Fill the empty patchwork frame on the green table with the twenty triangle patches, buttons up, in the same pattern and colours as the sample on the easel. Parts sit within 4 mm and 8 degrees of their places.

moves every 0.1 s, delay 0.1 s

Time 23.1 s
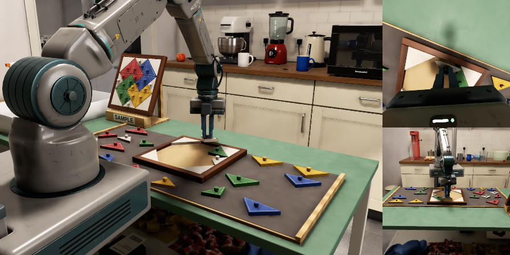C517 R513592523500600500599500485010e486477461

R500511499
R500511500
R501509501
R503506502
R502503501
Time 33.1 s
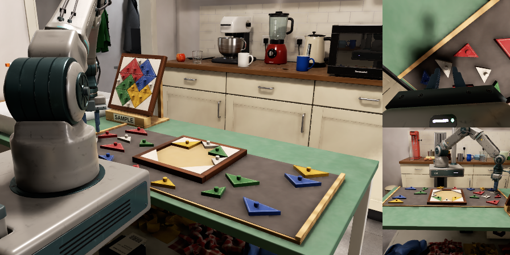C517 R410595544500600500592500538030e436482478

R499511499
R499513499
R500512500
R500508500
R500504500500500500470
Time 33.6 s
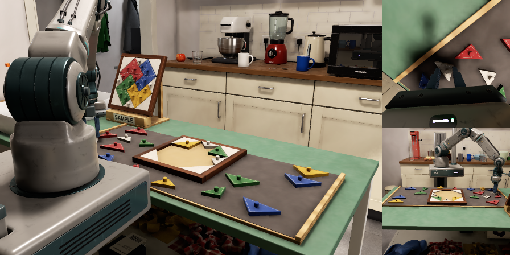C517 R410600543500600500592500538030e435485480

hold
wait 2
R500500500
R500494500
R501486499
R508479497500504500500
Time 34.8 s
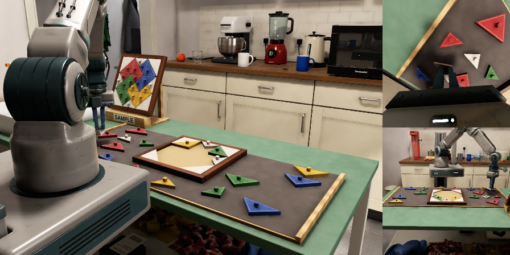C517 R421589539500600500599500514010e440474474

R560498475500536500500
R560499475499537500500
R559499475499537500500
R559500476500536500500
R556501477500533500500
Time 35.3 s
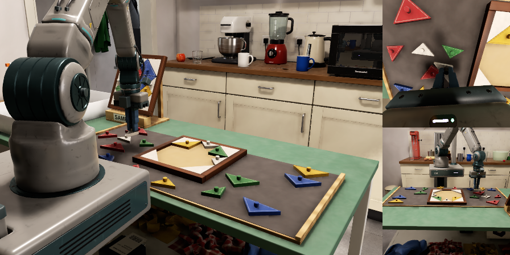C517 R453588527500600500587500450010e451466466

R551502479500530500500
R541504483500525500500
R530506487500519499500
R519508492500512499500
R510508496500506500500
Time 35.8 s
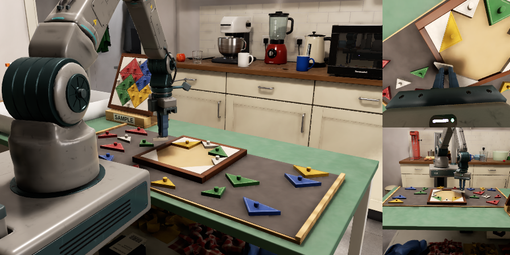C517 R478590518500600500551500414010e459464463

R504505498500502500500
R501502499
R500501500
hold
hold
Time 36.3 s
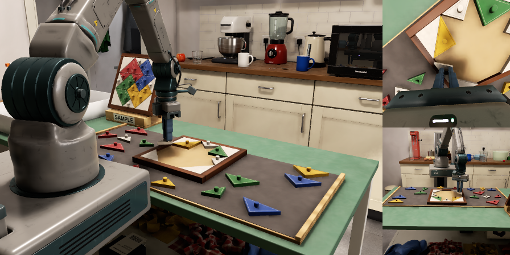C517 R481592517500600500546500411010e461466464

hold
R499505500500499500500
R500510501500498500500
R500512501
R500511501
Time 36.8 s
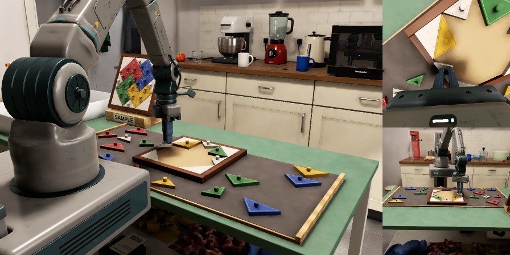C517 R480595517500600500548500412010e461467465

R499508501
R499506502
R499503502
R499502502500499501515
R499502501500499501513
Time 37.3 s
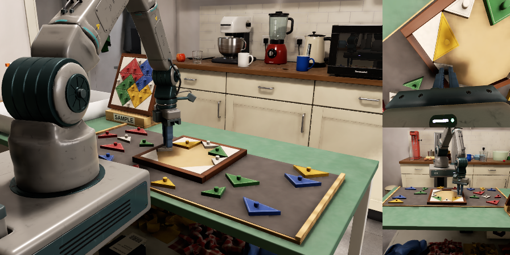C517 R480598518500600500548500412010e461470467

hold
hold
R500498500
R500492500
R501486499
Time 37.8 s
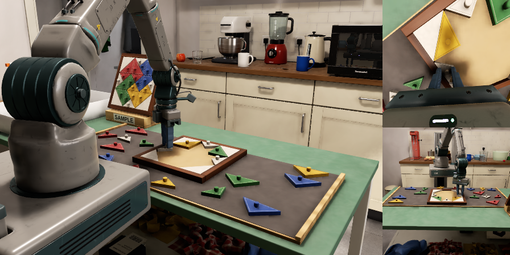C517 R480598518500600500548500413023e462470467

R504484492500502500500
R508486485500503500500
R515489474500505500500
R521492463500507500506
R526495453500509500500
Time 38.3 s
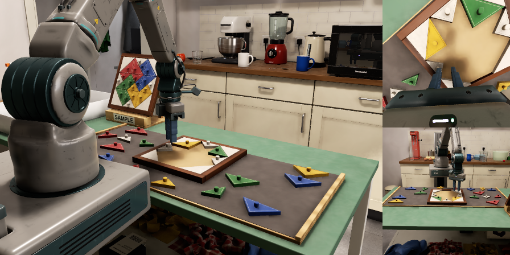C517 R485591510500600500543500410023e463464461

R529497448500510500500
R531499445500510500500
R531500445500510500500
R531500445500510500500
R531500445500510500500
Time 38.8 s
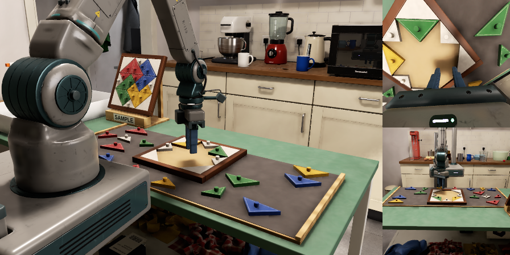C517 R502590483500600501526501404029e472456449

R530500445499511500500
R530500445499511500500
R530500445500510500500
R531501445500510500500
R531502445499510500500
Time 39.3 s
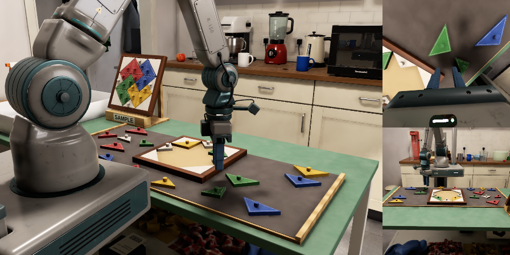C517 R520590454500600501507501400029e484453434

R530503447499510500500
R527505451500509500500
R523507457500508500500e520506473
R518507468500506500500
R513505478500504500500
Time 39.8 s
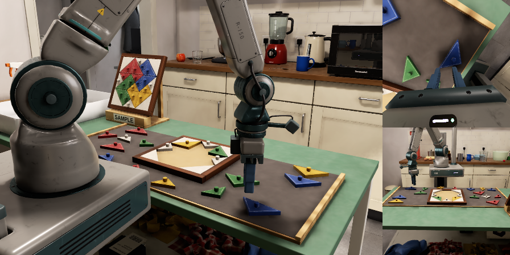C517 R535593429500600500490500400029e496455420

R507503488500502500500
R503502495499501500500
hold
R500500500
hold
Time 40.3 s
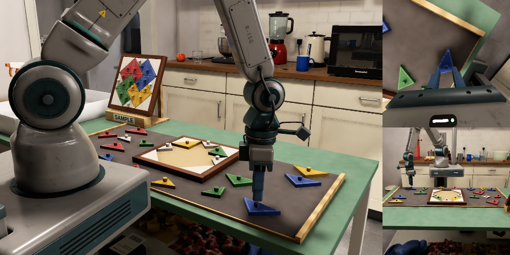C517 R538594424499600500488500401029e499457416

hold
R500505501
R499511501
R500514500
R500513500
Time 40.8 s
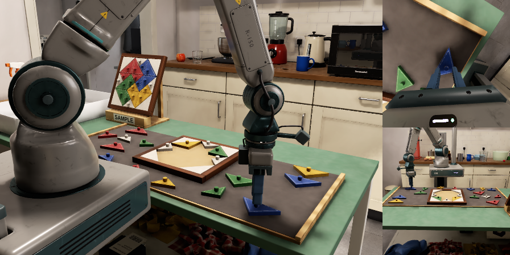C517 R538597424499600500488500401029e500458417

R500508500
R500504500500500499470
hold
hold
hold
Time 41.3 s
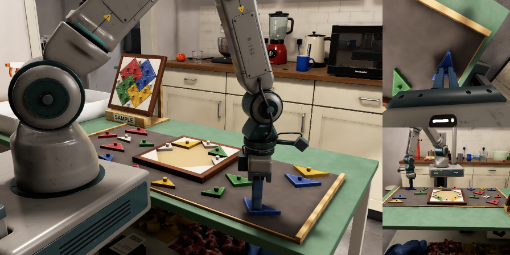C517 R538600424500600500488500401010e503461417

R500499500
R500494500
R499487501500499500500
R494480507500494500500
R489477516500487500500
R481481528500476501500
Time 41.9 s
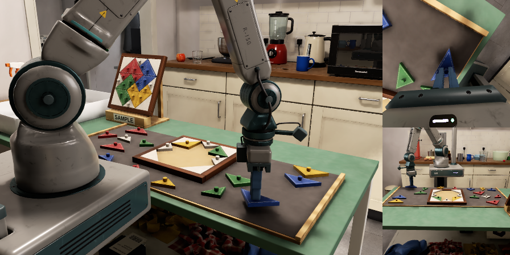C517 R536594426501600500494500400010e499457417

R474486538500465501500
R467491547500457500500
R462495553500452500500
R460498556500449500500
R461499557500449501500
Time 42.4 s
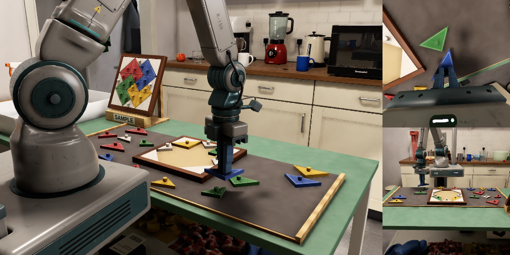C517 R519588449500600500562500422010e488451423

R461500556500449501500
R461500556500449500500
R460500556501449500500
R461500556500449500500
R463501553500452500500
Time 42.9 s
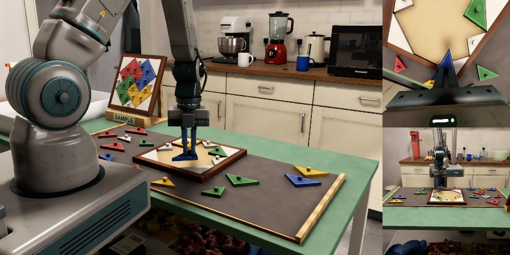C517 R496588478500600500600500506010e482452435

R466503548500457501500
R473505538500465501500
R481506528501474500500
R487507518501484500500
R493507510500491500500
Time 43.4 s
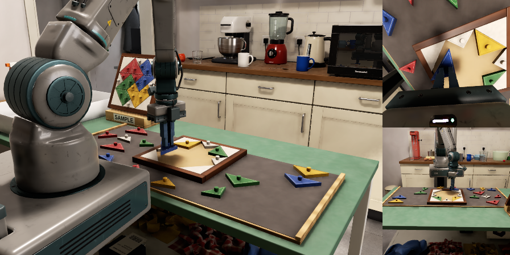C517 R481590499500600500575500566010e481459446

R497506504
R500503501
hold
hold
R500505500500499500500
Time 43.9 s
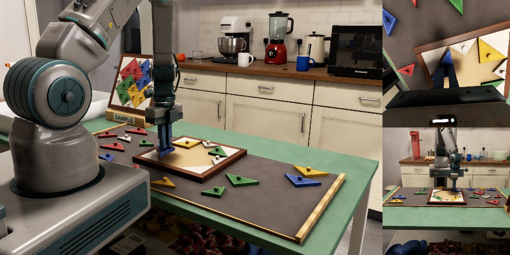C517 R480592500500600500571500570010e481461449

R499509501
R500511501500499500500
R500511501
R498509500
R496506500
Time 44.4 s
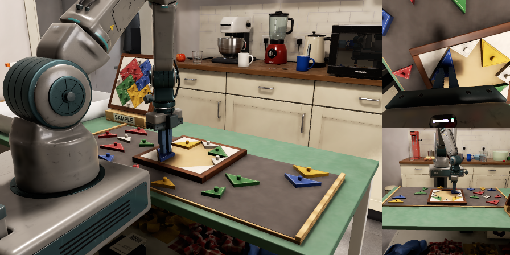C517 R480597501500600500570500571010e481464452

R497503500
R498503500500500500514
hold
hold
hold
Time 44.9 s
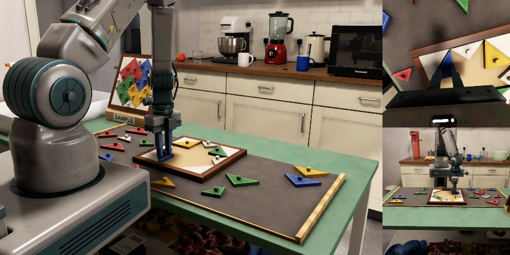C517 R479599501500600500570500571024e481465453

R500498500
R500492500
R499486501
R495484506500501500500
R489487514500503500500
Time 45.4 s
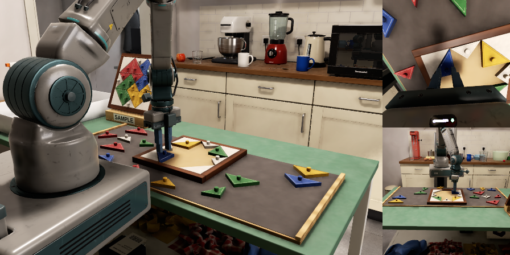C517 R478595501500600500571500571024e480463452

R480490526500506500500
R472492536500508500506
R465495545500510500500
R461497551500511500500
R459501554500512500500e478522531
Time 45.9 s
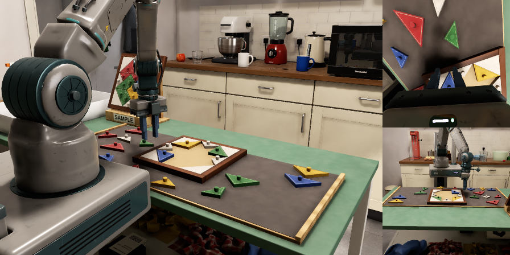C517 R464590518500600500580500560030e472465458

R459503553501512500500
R463506548501511500500
R468508541501509500500
R476508531501507500500
R484506522501505500500
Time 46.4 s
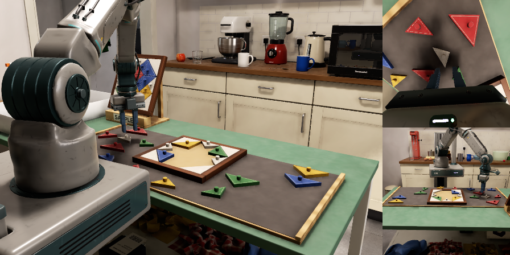C517 R443593542500600500590500544030e459478474

R491503512
R496502505
hold
hold
R500505502
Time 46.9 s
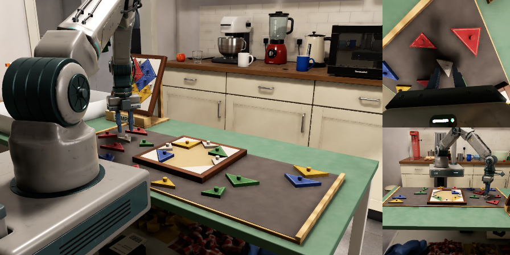C517 R440594547500600500591500541030e455483477

R499511503
R499515503
R500513502
R500508500
R500504500500500500470
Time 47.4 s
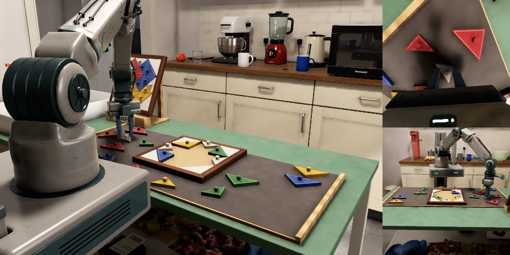C517 R439600548500600500591500541030e455487480

hold
hold
hold
R500499500
R500493500
R501486498
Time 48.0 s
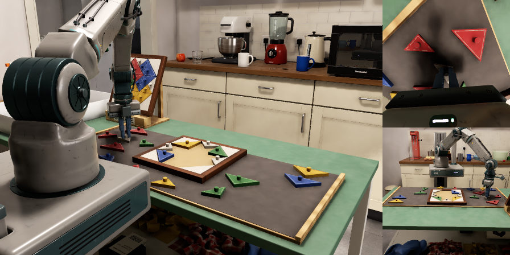C517 R439601548500600500591500541010e455488480

R505480492
R510478485
R518480473
R526484462499499501500
R533490453
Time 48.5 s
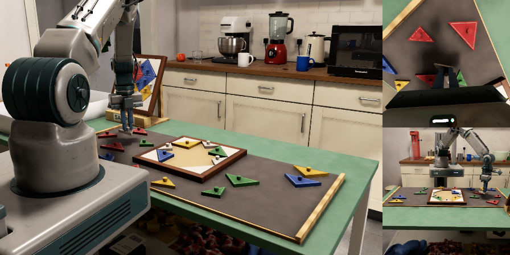C517 R444591542500600501591499541010e458477474

R537495447499498500500
R538498444
R537499444500498500500
R538500444
R537500445499499500500
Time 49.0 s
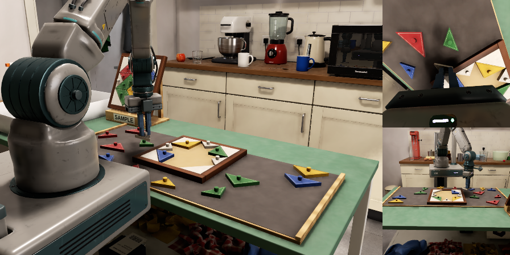C517 R464588515500600501590500544010e469462457

R535501448499499500500
R532502453500498500500
R526505462
R519507472
R511508483499500500500
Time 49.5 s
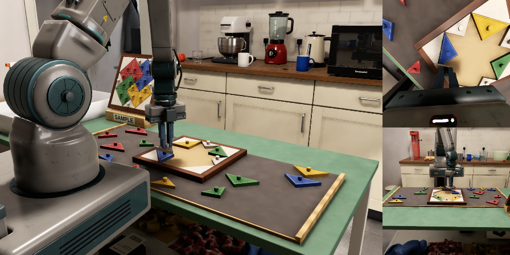C517 R482589490500600501589500546010e478455443

R507507490
R503505495
R501503499
hold
hold
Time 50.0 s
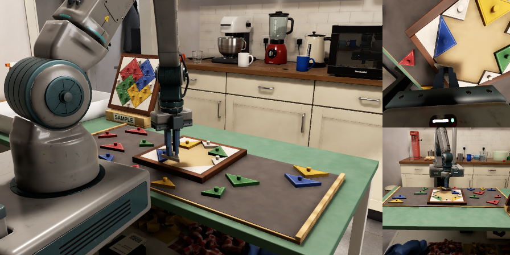C517 R486592485500600500589500546010e481456442

hold
R499504501
R498508502
R499511502
R500511501
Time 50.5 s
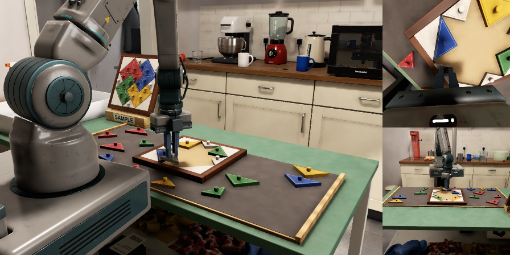C517 R486595485500600500589500546010e481458444

R499509499
R497506499
R497503499
R499502499500500500515
R500501499500500500513
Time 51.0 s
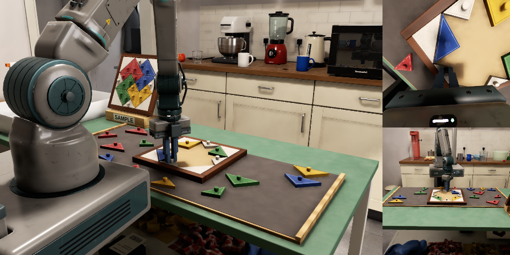C517 R485598485500600500589500546010e481460447

hold
hold
R500499500
R500493500
R500486502
R497484507
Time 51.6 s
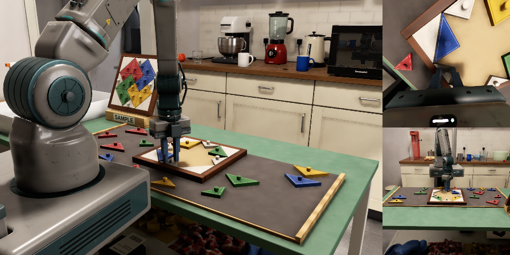C517 R485598485500600500589500546023e481459447

R494486515500501500500
R489489528e496501505
R485492539500501500507
R482496548500502500500
R479498555500502500500
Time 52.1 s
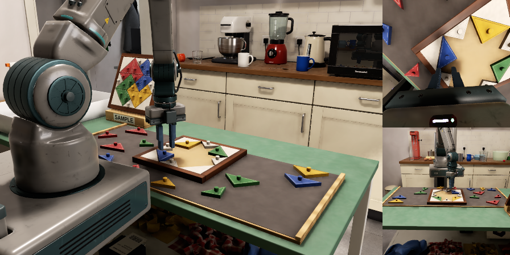C517 R480591496500600500589500545030e478458447

R477499557500502500500
R477499557
R478500557501502500500
R478500557501502500500
R478500557500502500500
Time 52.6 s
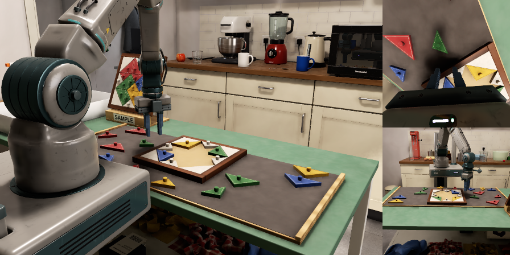C517 R467590525500600500591500542030e471469463

R478500557500502500500
R478502557501502500500
R478504556501502499500
R480506551
R482507544501501500500
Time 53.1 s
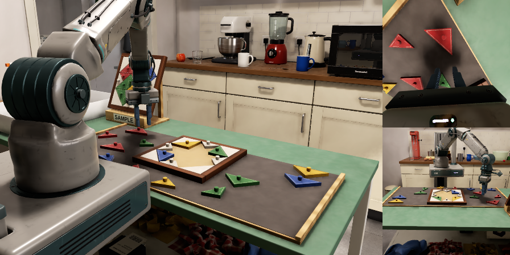C517 R454591555500600499592500538030e461489479

R487507534
R491506524501501500500
R495504514
R498501506
hold
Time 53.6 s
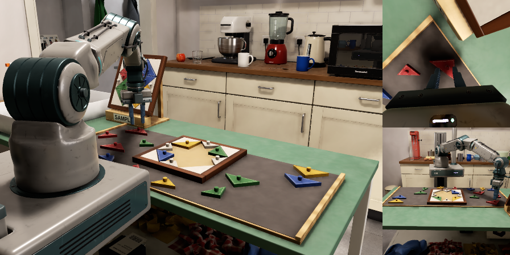C517 R447594571500600499593500537030e452508487

hold
hold
R502506500
R503511499
R503514499
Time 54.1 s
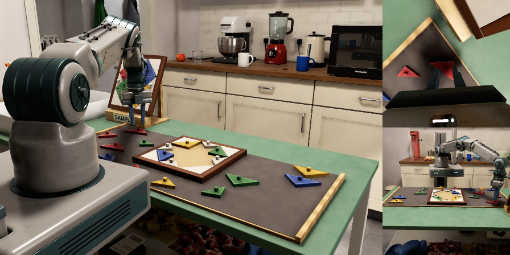C517 R448596571500600500593500537030e452509488

R502512499
R501508500
R500504500500500500469
R500501500
hold
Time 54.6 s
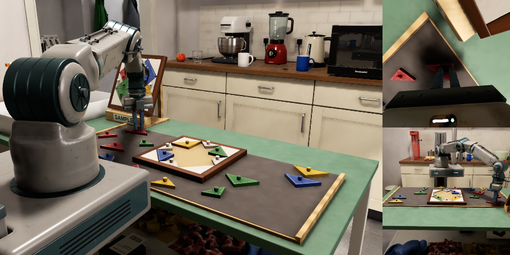C517 R448600571500600500593500537010e453512488

hold
R500499500
R500493500
R501486499
R504480492500499500500
R509478484500497500500
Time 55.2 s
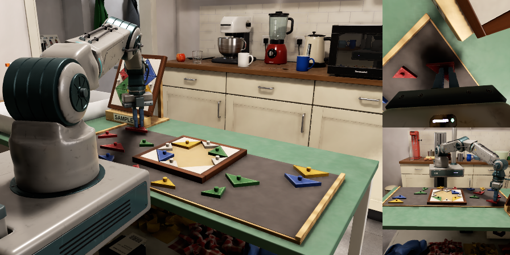C517 R448597571500600500593500537010e453510488

R516480473500495500500
R522485462500493500500
R528490452500491500500e531453471
R532494446499490500500
R533498443499490501500
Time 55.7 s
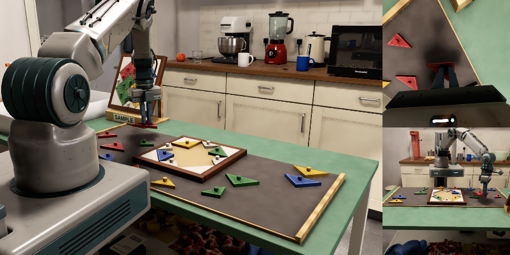C517 R460588552501600501588499548010e464487478

R532500443499490501500
R532500443499490500500
R532500444499490500500
R532500444499490500500
R532500444499489500500
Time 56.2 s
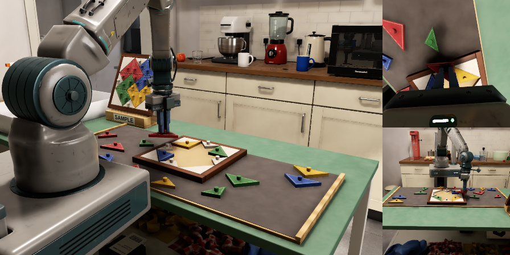C517 R478588523500600501577500564010e478470460

R532500444499489500500
R532500444500490500500
R530501447500491500500
R527502452499491500500
R522504462499493500500
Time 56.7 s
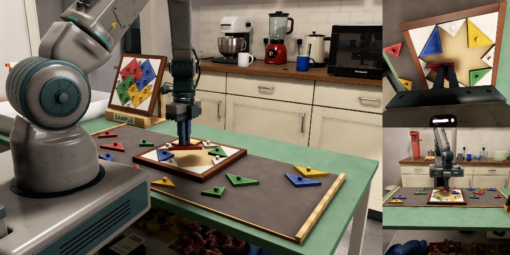C517 R496589495500600501564499577010e488461442

R516506472500495500500
R510508482500497500500
R506508490499498500500
R502505496
R501502499
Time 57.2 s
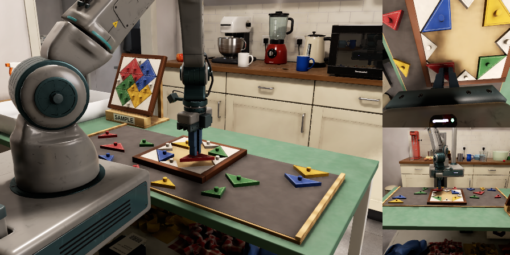C517 R503592484500600500558500582010e493460435

R500501500
hold
hold
hold
R499503500
R498507501
